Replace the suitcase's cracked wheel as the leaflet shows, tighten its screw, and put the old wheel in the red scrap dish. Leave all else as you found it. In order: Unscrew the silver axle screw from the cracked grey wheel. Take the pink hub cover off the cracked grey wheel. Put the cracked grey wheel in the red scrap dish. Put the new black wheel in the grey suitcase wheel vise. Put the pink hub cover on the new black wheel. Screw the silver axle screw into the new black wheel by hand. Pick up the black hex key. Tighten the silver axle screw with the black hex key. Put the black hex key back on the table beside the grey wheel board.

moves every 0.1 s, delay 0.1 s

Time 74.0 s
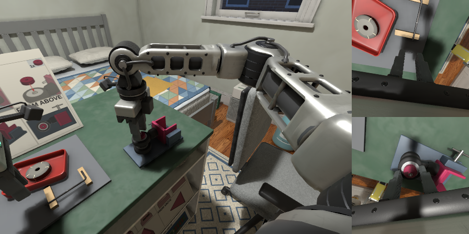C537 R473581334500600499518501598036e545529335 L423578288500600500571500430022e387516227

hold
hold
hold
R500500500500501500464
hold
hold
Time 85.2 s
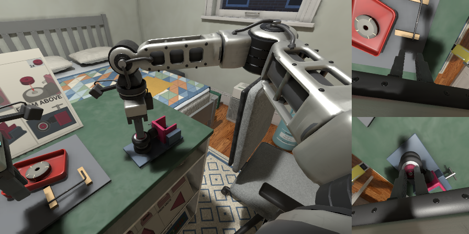C537 R473580333500600500467500594016e546521334 L423578288500600500571500430022e387516227

R500500500500463500500
R500500500500449500500e499500500
R500500500500445500500
R500500500500444500500
R500500500500444500500
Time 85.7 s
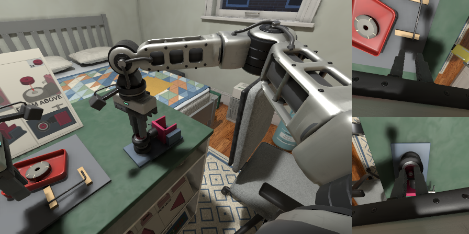C537 R473580333500600499404500527016e545522334 L423578288500600500571500430022e387516227

R500500501500445500500
R500500500500445501500
R500500500500444501500
R500500500500444500500e500500500
R500500500500445500500
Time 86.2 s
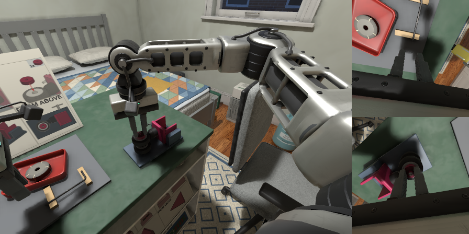C537 R473580333500600499427500431016e545524334 L423578288500600500571500430022e387516227

R500500500500445500500
R500500500500444501500
R500500500500444501500
R500500500500445500500
R500500500500445500500
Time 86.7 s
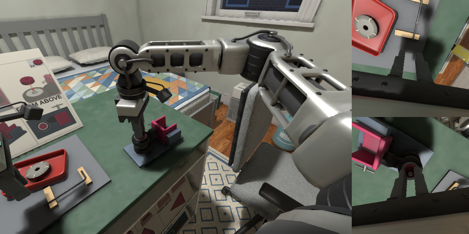C537 R473580333500600499512499401016e546526334 L423578288500600500571500430022e387516227

R500500500500444500500e500500500
R500500500500444500500
R500500500500445501500
R500500500500445501500
R500500500500445500500
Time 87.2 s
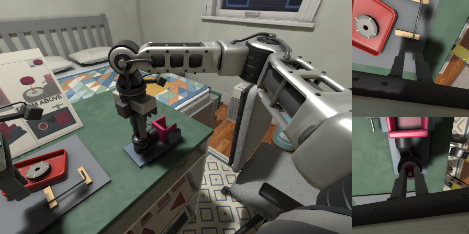C537 R473580333500600499591500459016e546527334 L423578288500600500571500430022e387516227

R500500500500444500500
R500500500500444500500e499499500
R500500500500445500500
R500500500500445500500
R500500500500444500500
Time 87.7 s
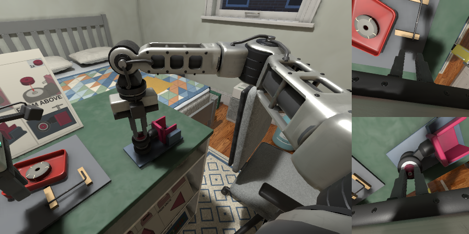C537 R473580333500600499575500566016e545528335 L423578288500600500571500430022e387516227

R500500500500444500500
R500500500500445500500
R500500500500459500500
R500500500500481500500
hold
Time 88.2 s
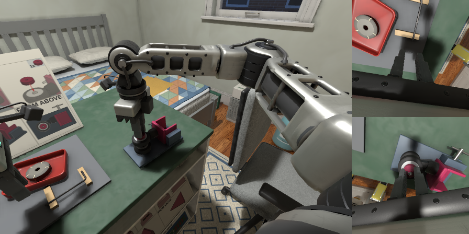C537 R473580333500600499516501599016e545530335 L423578288500600500571500430022e387516227

hold
R500500500500501500484
hold
hold
hold
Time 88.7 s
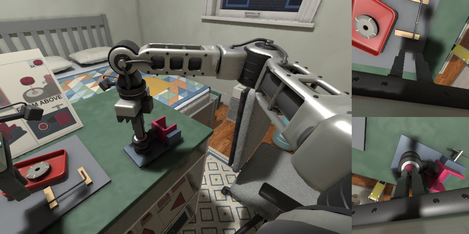C537 R473580333500600499517501599007e545530335 L423578288500600500571500430022e387516227

R500500500500505500500
R500500500500525500500e501497500
R500500500500545500500
R500500500500554500500
R500500500500555500500
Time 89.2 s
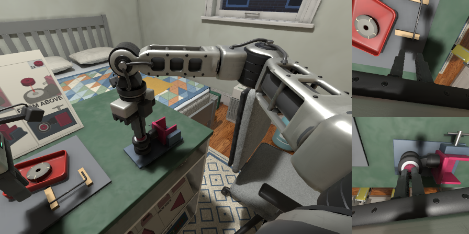C537 R473581333500600499566500575007e545530335 L423579288500600500571500430022e387517227

R500500500500555500500e500494499
R500500500500556499500
R500500500500556499500
R500500500500555500500
R501500500500555500500
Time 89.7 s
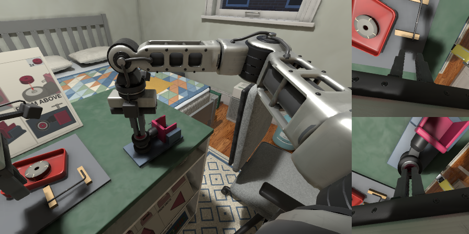C537 R473580333500600499596500471007e545526334 L423577288500600500571500430022e387516227

R501500500500555500500
R501500500500556499500
R501500500500556499500
R501500500500555499500e500496500
R501500500500555499500
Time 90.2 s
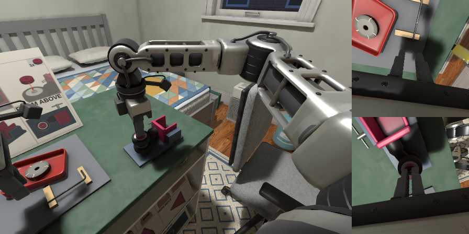C537 R473580333500600499534499406007e546526334 L423577288500600500571500430022e387516227

R501500500500556499500
R501500500500556499500
R501500500500555499500e500494499
R501500500500555499500
R501500500500556499500
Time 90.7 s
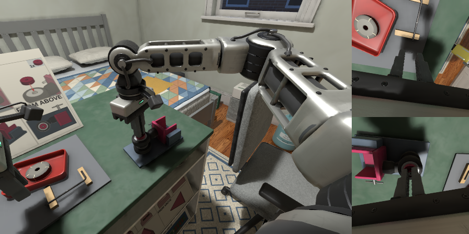C537 R473580334500600499429499430007e545524334 L423578288500600500571500430022e387516227

R501500499500556499500
R501500499500555500500
R501500499500555500500
R501500499500555499500
R501500499499555499500e499493499
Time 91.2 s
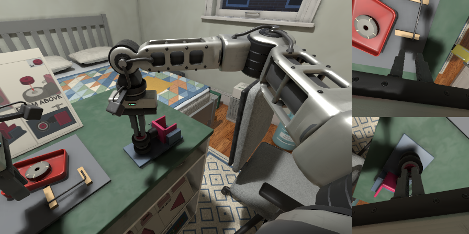C537 R473580334500600500401500515007e546523334 L423578288500600500571500430022e387516227

R501500499499556499500
R500500499500556499500
R500500499500555499500
R500500499500550500514
R500500500500530500509
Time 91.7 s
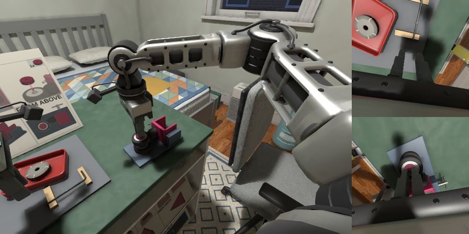C537 R473580333500600500465500594021e545521334 L423578288500600500571500430022e387516227

R500499500500511500500
hold
R500500500499494500500
R500500500500474500500
R500500500500455500500
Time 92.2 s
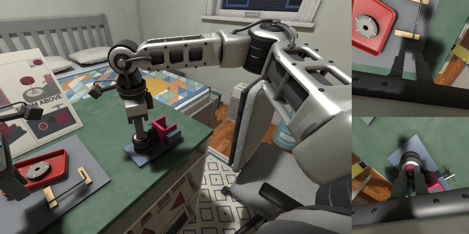C537 R473580333500600499454501589016e545521334 L423578288500600500571500430022e387516227

R500500500500446500500
R500500501500445500500e501501500
R500500500500445501500
R500500500500444501500
R500500500500444500500
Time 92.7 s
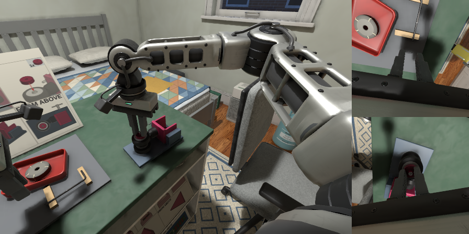C537 R473580333500600499400500497016e546523334 L423577288500600500571500430022e387516227

R500500500500445500500
R500501500500445500500
R500500500500444501500e501500500
R500500500500444501500
R500500500500445500500
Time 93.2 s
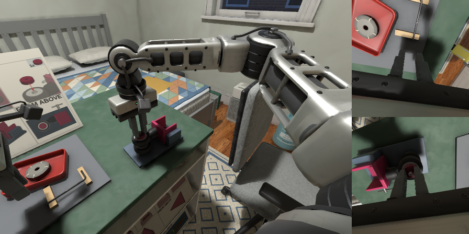C537 R473580333500600499443499418016e546524334 L423577289500600500571500430022e387516227

R500500500500445500500
R500500500500444500500
R500500500500444500500
R500500500500445501500
R500500500500445501500e501499500
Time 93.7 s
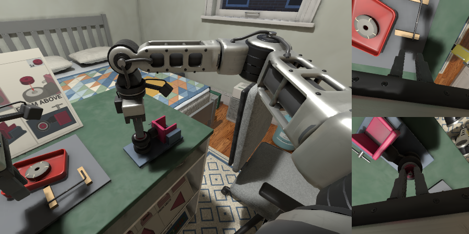C537 R473580333500600499550500414016e546526334 L423577288500600500571500430022e387516227

R500500500500444500500
R500500500500444500500
R500501500500445500500
R500500500500445500500
R500500500500444500500
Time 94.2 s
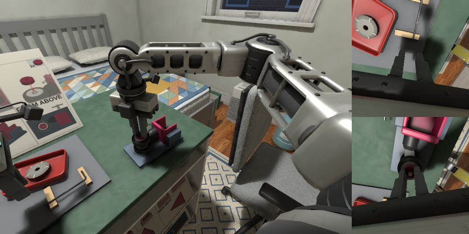C537 R473580333500600500600500500016e545528334 L423578288500600500571500430022e387516227

R500500500500444500500
R500500500500445500500
R500500500500445500500e500499500
R500500500500445500500
R500500500500445500500
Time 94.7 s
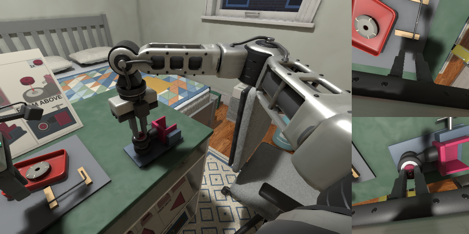C537 R473581333500600500560500580016e545529335 L423578289500600500571500430022e387516227

R500500500499450500500
R500500500499469500500
R500500500500489500500
hold
hold
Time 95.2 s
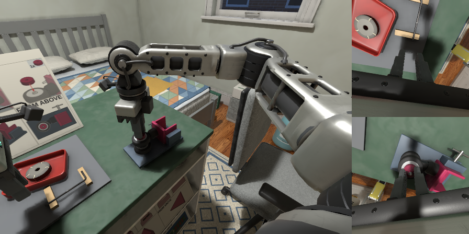C537 R473581333500600499516501599016e545530335 L423578288500600500571500430022e387516227

R500500500500501500484
hold
hold
hold
hold
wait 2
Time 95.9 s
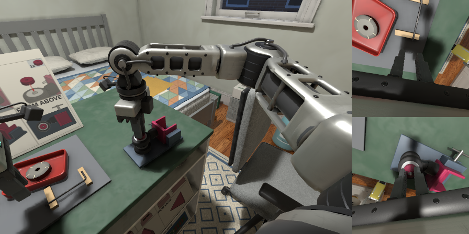C537 R473581333500600499517501599007e545530335 L423578288500600500571500430022e387516227

hold
R500500500500505500500
R500500500500525500500
R500500500500545500500
R500500500500553500500e501496500
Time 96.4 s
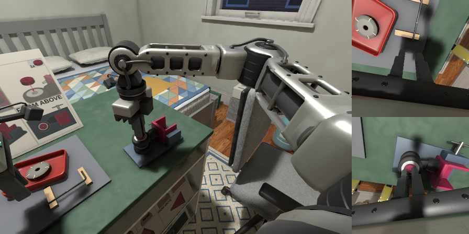C537 R473581333500600499558501581007e545530335 L423578288500600500571500430022e387517227

R500500500500555500500
R500500500500556499500
R500500500500556499500
R500500500500555500500
R500500500500555500500e501494499
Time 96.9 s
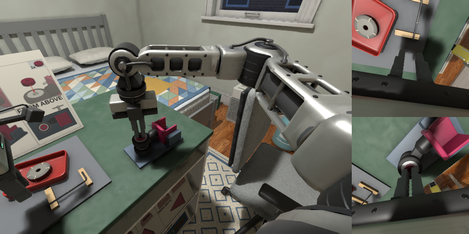C537 R473582333500600499600500502007e545529335 L423579288500600500571500430022e387517227

R501500501500556499500
R501500500500556499500
R501500500500555499500
R501500500500555500500
R501500500500556499500
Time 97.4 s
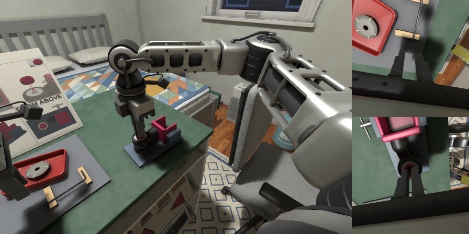C537 R473580333500600499553499415007e546526334 L423577288500600500571500430022e387516227

R501499500500556499500
R501499500500555499500
R501499500500555499500e500496500
R501499500500556499500
R501499500500556499500
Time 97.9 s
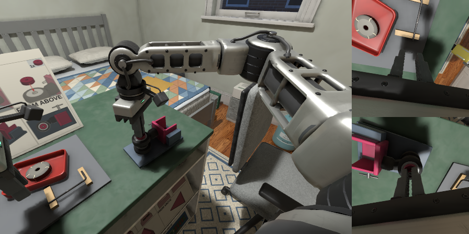C537 R473581333500600499444499417007e546526334 L423579288500600500571500430022e387517227

R501499500500555499500e500495499
R501499499500555499500
R501499499500555499500
R501499499500555499500
R501499499500556499500
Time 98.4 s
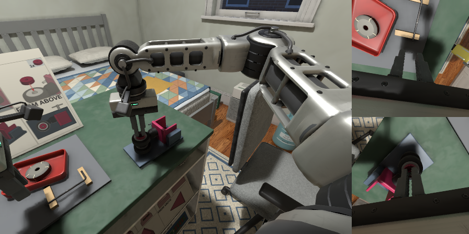C537 R473581333500600499400500495007e546524334 L423578288500600500571500430022e387516227

R501499499500556499500
R501499499500555499500e499493499
R500499499500555499500
R500499499500555500500
R500499499500550500514
